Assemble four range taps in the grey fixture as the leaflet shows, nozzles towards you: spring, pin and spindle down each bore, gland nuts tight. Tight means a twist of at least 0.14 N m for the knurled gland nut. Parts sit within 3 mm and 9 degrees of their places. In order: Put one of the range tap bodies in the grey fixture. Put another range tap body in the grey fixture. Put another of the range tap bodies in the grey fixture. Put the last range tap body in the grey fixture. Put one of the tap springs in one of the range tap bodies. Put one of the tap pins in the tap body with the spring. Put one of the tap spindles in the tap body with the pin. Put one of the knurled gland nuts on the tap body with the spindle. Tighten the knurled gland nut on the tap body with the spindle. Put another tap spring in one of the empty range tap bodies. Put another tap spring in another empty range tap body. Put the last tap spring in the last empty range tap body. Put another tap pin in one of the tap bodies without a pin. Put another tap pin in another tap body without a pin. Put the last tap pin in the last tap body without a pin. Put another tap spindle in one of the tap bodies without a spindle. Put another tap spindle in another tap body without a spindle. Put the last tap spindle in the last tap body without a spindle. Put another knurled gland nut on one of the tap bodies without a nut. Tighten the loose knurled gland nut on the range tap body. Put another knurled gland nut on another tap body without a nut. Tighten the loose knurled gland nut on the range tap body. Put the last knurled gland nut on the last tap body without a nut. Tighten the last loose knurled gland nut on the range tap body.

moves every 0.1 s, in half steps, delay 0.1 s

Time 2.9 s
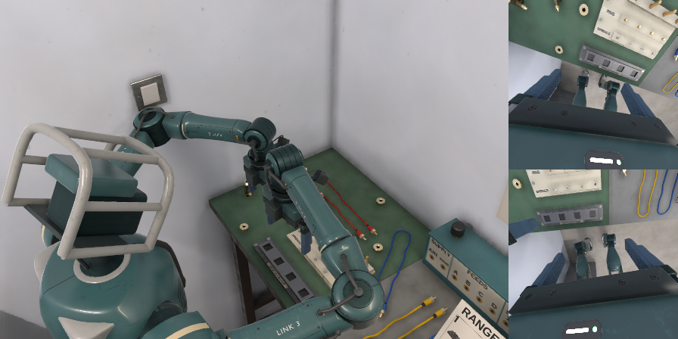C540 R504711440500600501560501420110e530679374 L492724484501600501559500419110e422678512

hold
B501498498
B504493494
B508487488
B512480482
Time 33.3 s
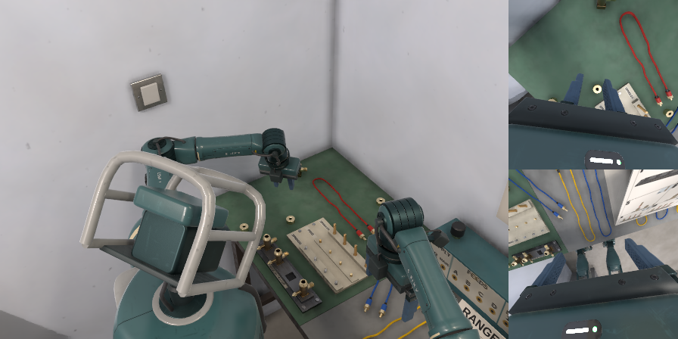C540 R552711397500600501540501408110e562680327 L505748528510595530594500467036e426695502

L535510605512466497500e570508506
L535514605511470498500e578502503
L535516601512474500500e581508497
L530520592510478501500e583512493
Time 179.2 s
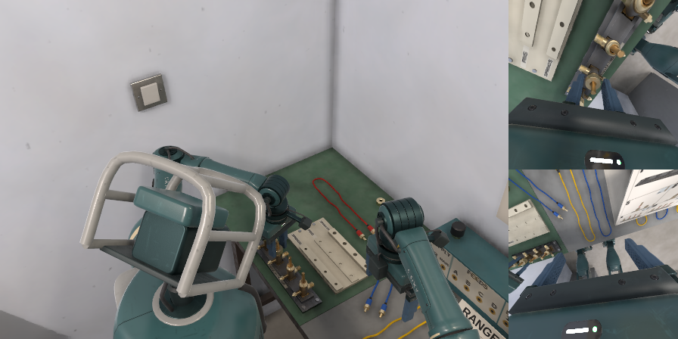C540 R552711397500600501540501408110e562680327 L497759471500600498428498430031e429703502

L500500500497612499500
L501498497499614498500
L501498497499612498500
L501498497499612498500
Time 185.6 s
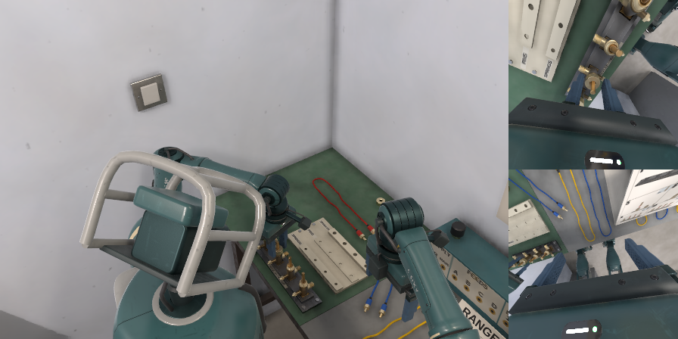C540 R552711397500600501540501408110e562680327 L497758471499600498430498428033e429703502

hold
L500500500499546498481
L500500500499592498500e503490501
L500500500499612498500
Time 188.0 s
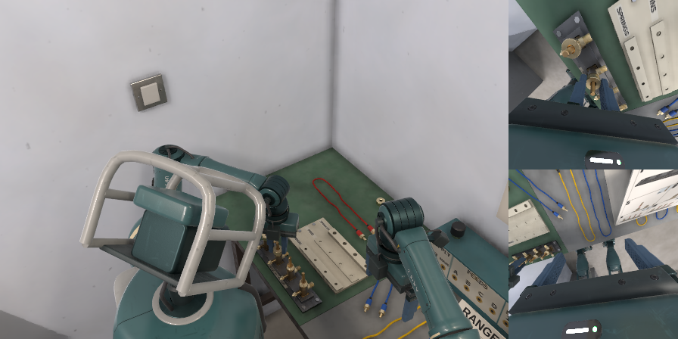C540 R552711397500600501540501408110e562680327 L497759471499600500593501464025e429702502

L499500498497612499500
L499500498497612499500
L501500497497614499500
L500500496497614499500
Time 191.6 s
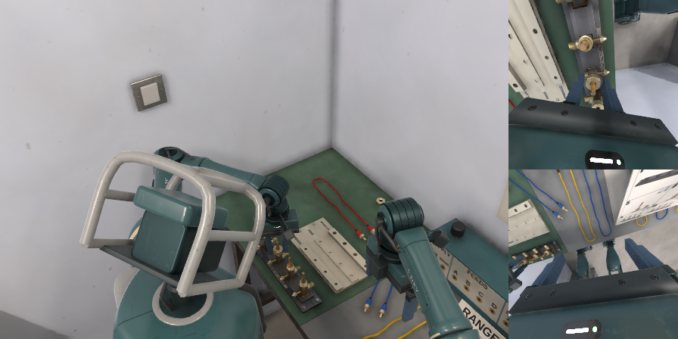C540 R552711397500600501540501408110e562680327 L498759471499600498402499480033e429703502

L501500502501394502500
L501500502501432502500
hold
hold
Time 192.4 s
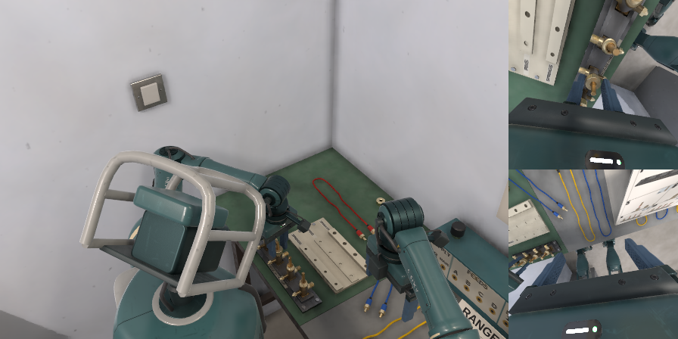C540 R552711397500600501540501408110e562680327 L498759471499600498417498444027e430703502

L499500498499614498500
L501500497497612499500
L501500497497612499500
L502500499496614498500
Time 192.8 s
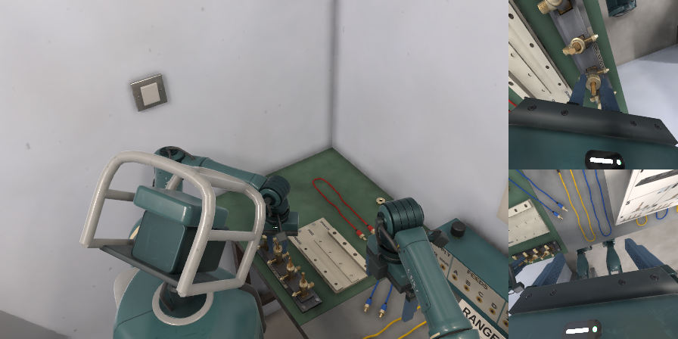C540 R552711397500600501540501408110e562680327 L498759471498600498402498522025e430703502

L502500499496614498500
L502500499496614498500
L501500497498614497500
L502500496495612496500
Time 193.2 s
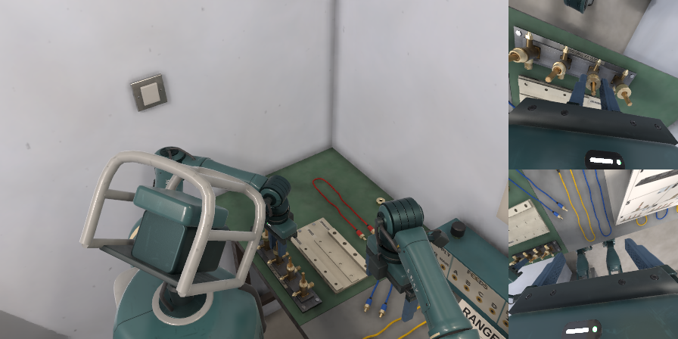C540 R552711397500600501540501408110e562680327 L497759471497600499450499586025e430703502

L502500496495614496500e496490500
L502500496494614499500
L502500496494614499500
L501500494494612499500
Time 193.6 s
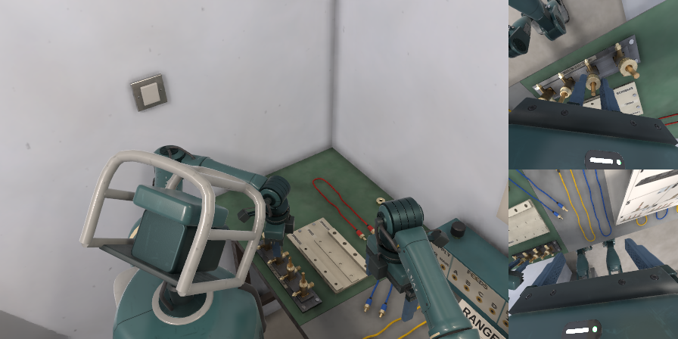C540 R552711397500600501540501408110e562680327 L497759471497600500529501596025e430702502

L500500496496612498500
L500500496496614498500
L501500497494614499500
L501500497496614500500
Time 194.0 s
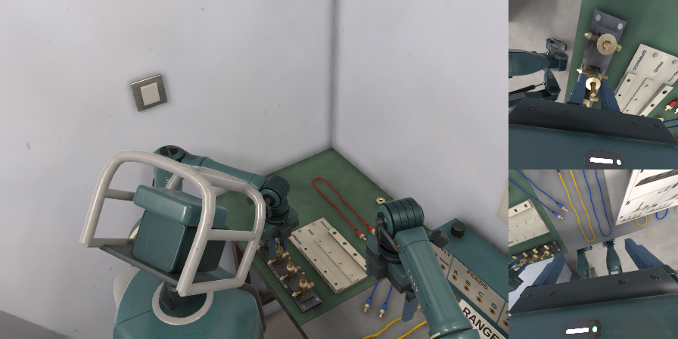C540 R552711397500600501540501408110e562680327 L497759471498600500590501544025e430702502

L499500498497614499500
L499500498497614499500
L499500498496614498500
L501500497497612499500
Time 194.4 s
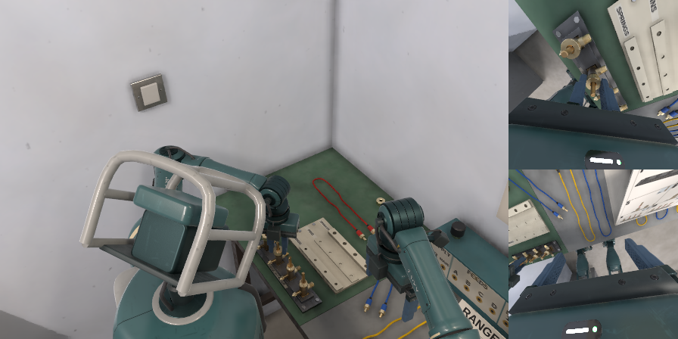C540 R552711397500600501540501408110e562680327 L497759471499600500593501464025e430702502

L501500497497612499500e499494503
L501500497497614499500
L501500497496614498500
L501500497496614498500
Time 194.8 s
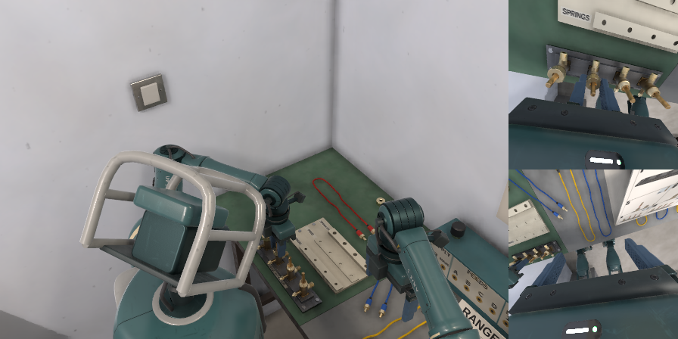C540 R552711397500600501540501408110e562680327 L497759471499600500538500408025e430702503

L501500497496606498500
L501500497497568499500
L501500497497526499500
hold
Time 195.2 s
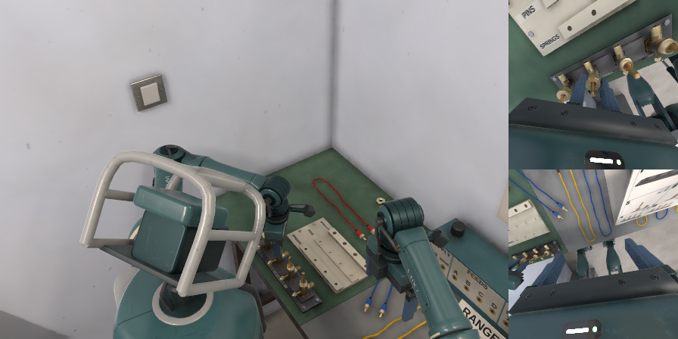C540 R552711397500600501540501408110e562680327 L497759472499600499479499402025e430702503

hold
hold
L501500497500454500514
L501498497500408500508
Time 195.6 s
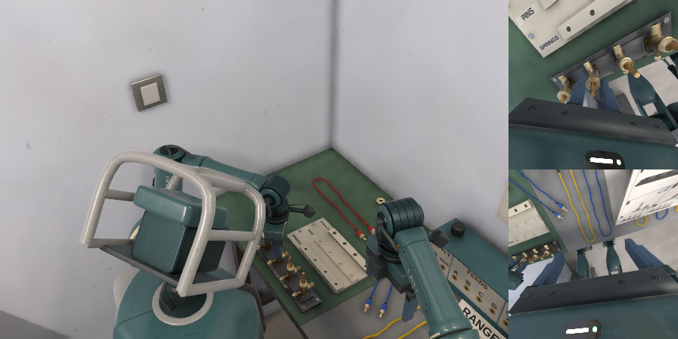C540 R552711397500600501540501408110e562680327 L497759472499600499481499402025e430702503

L501498497500388500500
L500500500501386502500
L500500500501386502500
L500500500501386502500e498494501
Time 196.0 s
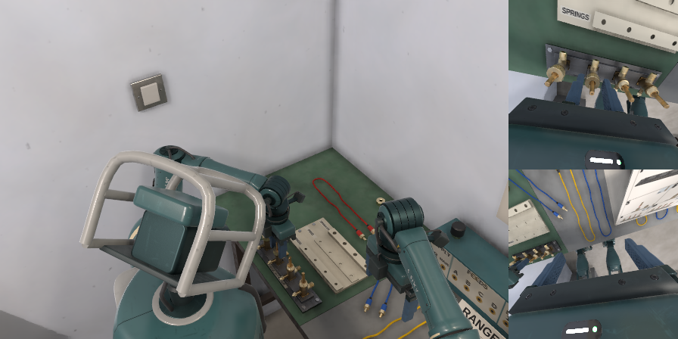C540 R552711397500600501540501408110e562680327 L497759471499600499557500418033e430702502

L498500501501388502500
L500500500501388502500
L500502500501386502500
L500500500501386502500
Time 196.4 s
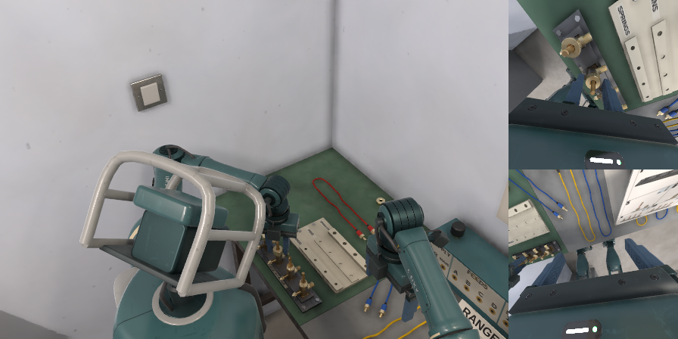C540 R552711397500600501540501408110e562680327 L497759471498600499599502485033e430702502

L500500500503386501500
L500500500503388501500
L500500500501388502500
L500500500501388502500
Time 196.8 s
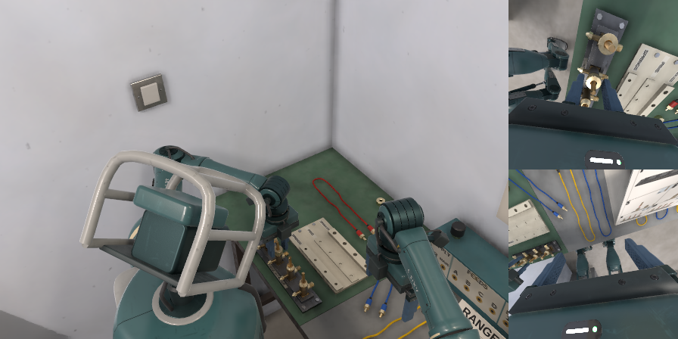C540 R552711397500600501540501408110e562680327 L497759470498600499578502562033e429702502

L500500500501386502500
L500500500501386502500
L500500500501386502500e498494501
L500500500502388503500
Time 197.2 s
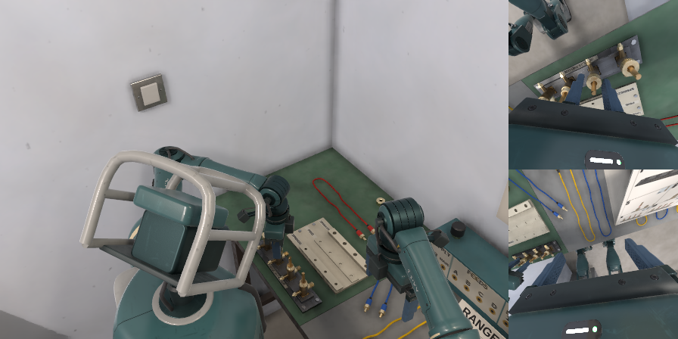C540 R552711397500600501540501408110e562680327 L497759470498600498508502600033e429703502

L500500500502388503500
L500500500501386502500
L500500500503386501500
L500500500503386501500
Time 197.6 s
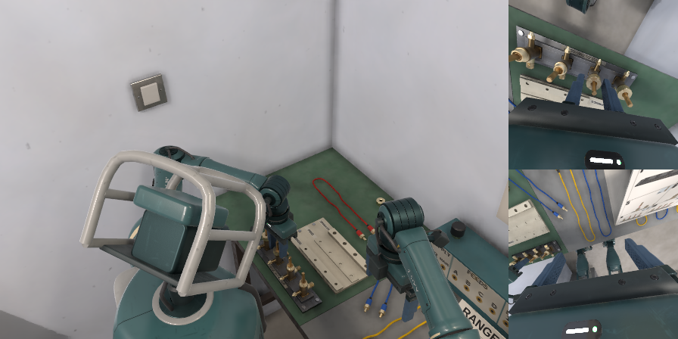C540 R552711397500600501540501408110e562680327 L498759471498600497432501574033e429702502

L500500500501388502500
L500500500501388502500
L500500500502386503500
L500500500502386503500
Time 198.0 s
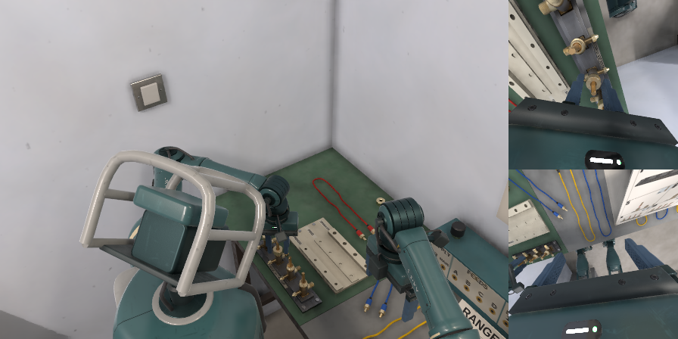C540 R552711397500600501540501408110e562680327 L498759471499600498400499501033e429703502

L500500500501386502500e498496501
L500500500501394502500
L500500500501432502500
L500500500500474500500
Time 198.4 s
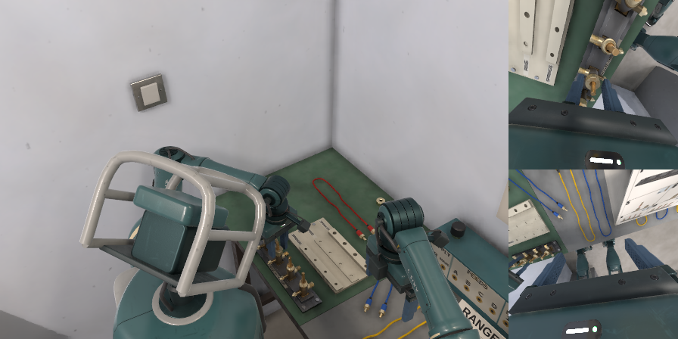C540 R552711397500600501540501408110e562680327 L497759471499600498427498431033e429703502

hold
hold
L500500500500546500486
L500500500499592498500
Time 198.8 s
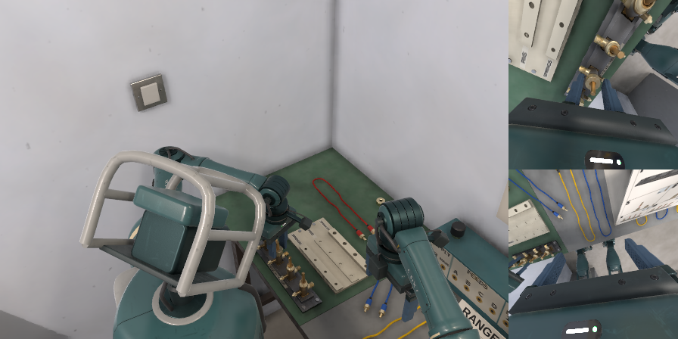C540 R552711397500600501540501408110e562680327 L497759471500600498429498430032e429703502

L500500500499612498500
L500500500499612498500
L502500499499612498500
L502500499498612497493
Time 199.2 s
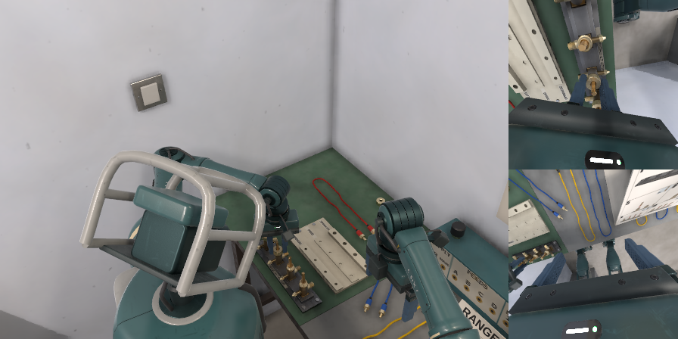C540 R552711397500600501540501408110e562680327 L497759471498600498400498502025e429703502

L502500499496614498504
L502500499496614498500
L502500499498614497500e498492501
L501500497498614497500
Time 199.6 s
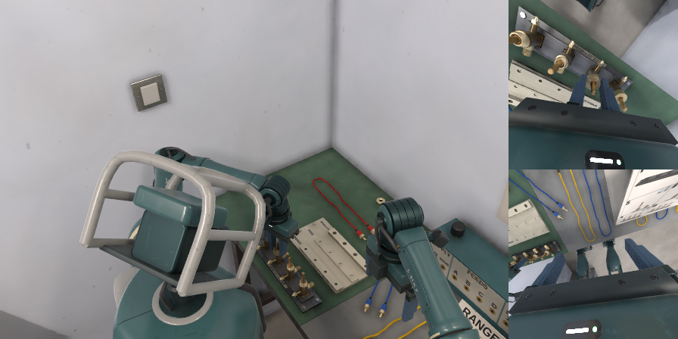C540 R552711397500600501540501408110e562680327 L497759471497600498433500574025e430703502

L501500497496614498500
L501500497496614498500
L501500497496614498500
L501500497497614499500
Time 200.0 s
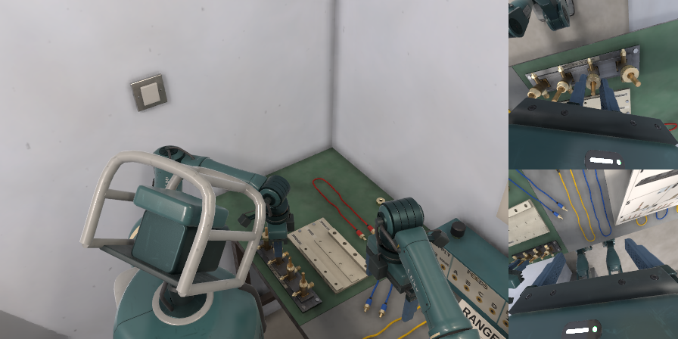C540 R552711397500600501540501408110e562680327 L497759471498600499509501600025e430702502

L501500497497614499500
L501500497497614499500
L499500498496612498500
L499500498496612498500
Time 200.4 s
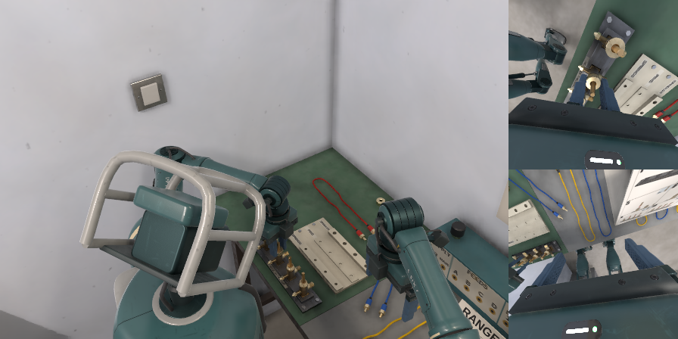C540 R552711397500600501540501408110e562680327 L497759471498600500579502561025e430703502

L500500500497614499500e501490502
L500500500499614498500
L500500500499612498500
L502500499498614497500
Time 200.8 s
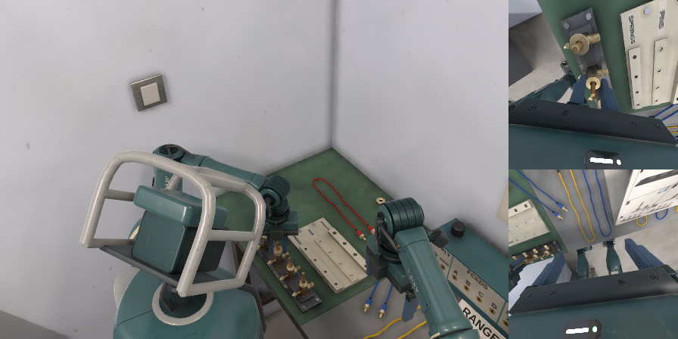C540 R552711397500600501540501408110e562680327 L497759471498600500599502485025e430701503

L502500499496614498500
L501500497496614498500
L501500497498614497500
L501500497498610497500
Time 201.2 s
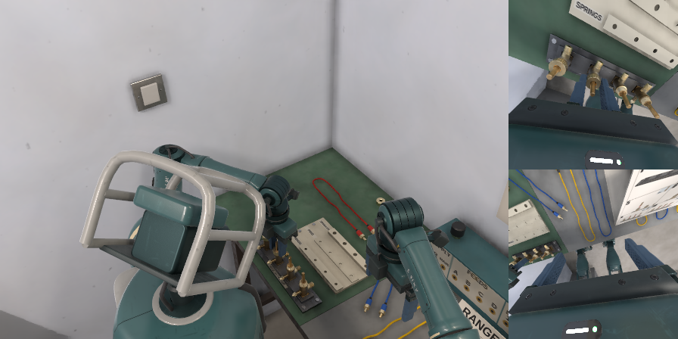C540 R552711397500600501540501408110e562680327 L497759471499600500557500418025e430702503

L500500500501464502500
L500500500501418502500
hold
hold
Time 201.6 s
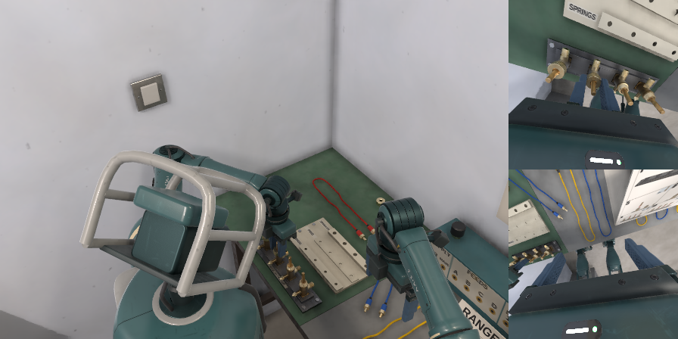C540 R552711397500600501540501408110e562680327 L497759471499600500561500420025e430702502

hold
hold
L500500500500526500500
L500500500500550500500
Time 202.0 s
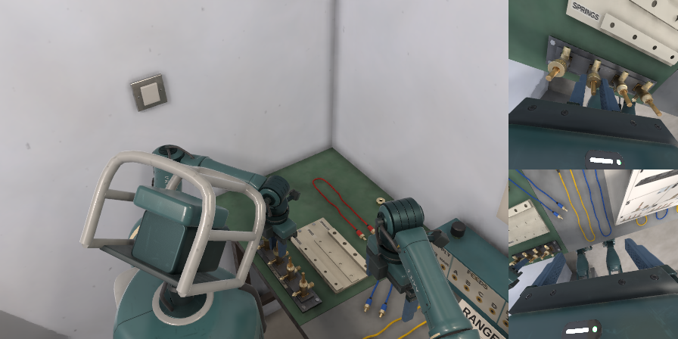C540 R552711397500600501540501408110e562680327 L497759471499600499560500420025e429702502

L500500500500540500500
L500500500500516500500
L500500500500504500500
hold
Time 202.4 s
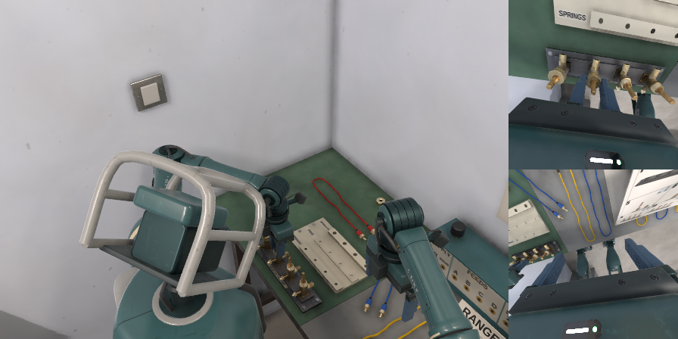C540 R552711397500600501540501408110e562680327 L497759471499600500540500409025e429702502

hold
L500500500500520500500
L500500500500536500500
L500500500500528500500
hold
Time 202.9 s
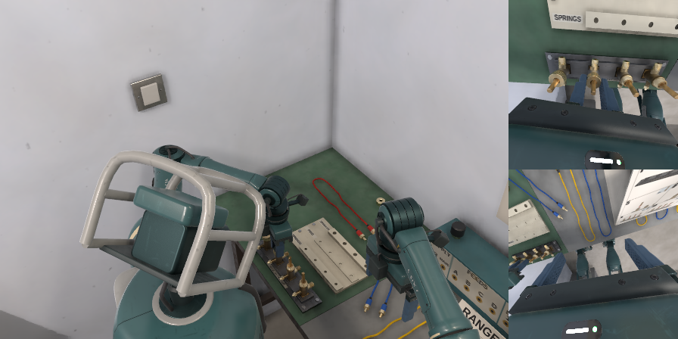C540 R552711397500600501540501408110e562680327 L497759471499600500529500404025e429702502

hold
L502500499500502500515
L502500499500502500508
hold
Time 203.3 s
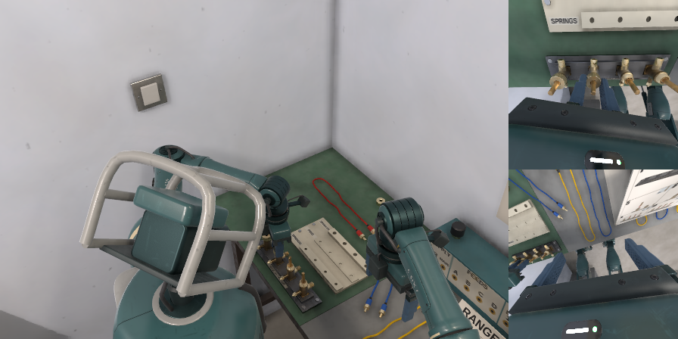C540 R552711397500600501540501408110e562680327 L497759471499600500524500403029e430702502

hold
hold
hold
L498494501500500500511
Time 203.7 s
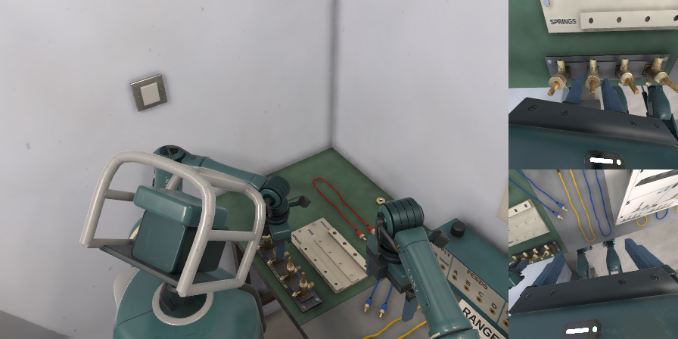C540 R552711397500600501540501408110e562680327 L497759471499600500524500403033e430702502

L498466501
L503438501
L520436502500494500500
L541454505500484500500
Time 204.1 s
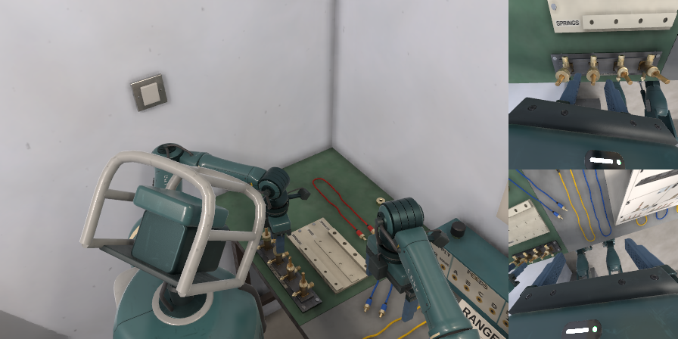C540 R552711397500600501540501408110e562680327 L497750472499600500524500403044e430701503

L569480509500464500500e572508502
L592500511500448500500e584518499
L599512511500438500500e590522493
L595520512500432500500
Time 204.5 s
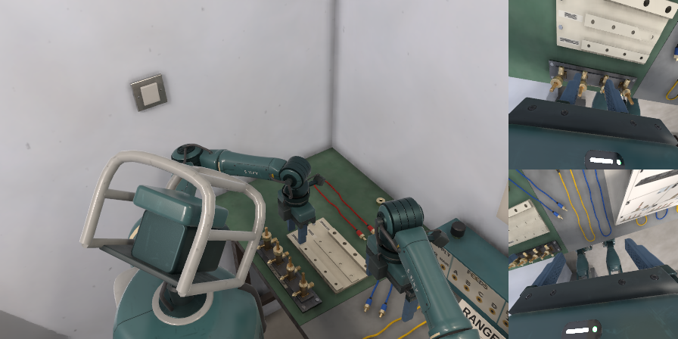C540 R552711397500600501540501408110e562680327 L513747473499600499551500414044e443703503

L587522511502430499500
L580522511503430498500
L577522511503432498500
L577522511502432499500
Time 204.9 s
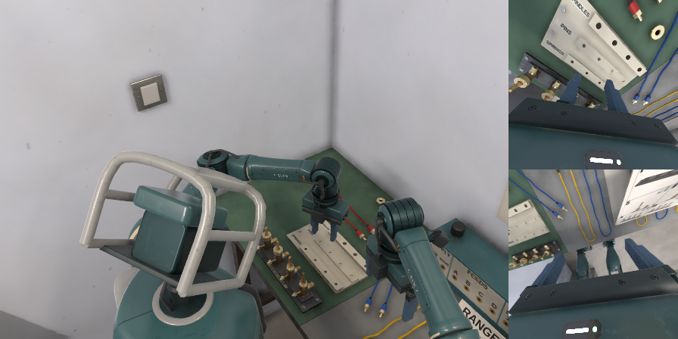C540 R552711397500600501540501408110e562680327 L531751476499600500586501449044e459707500

L580522511502430499500
L580524511502430499500
L583530512502430499500
L587534511502432499500
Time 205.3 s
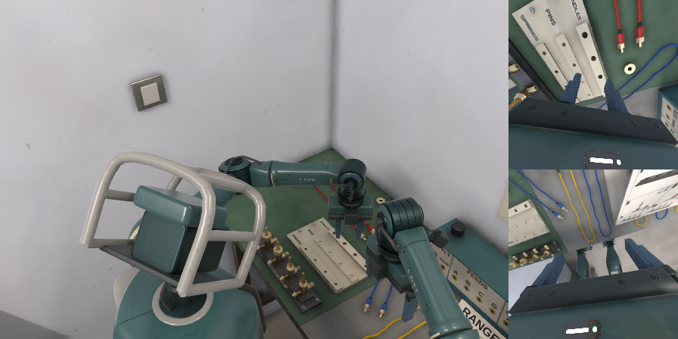C540 R552711397500600501540501408110e562680327 L547756478499600500600501497044e473710495

L587540511502438499500
L580544511503450498500
L559542508503466498500
L536536505502482499500
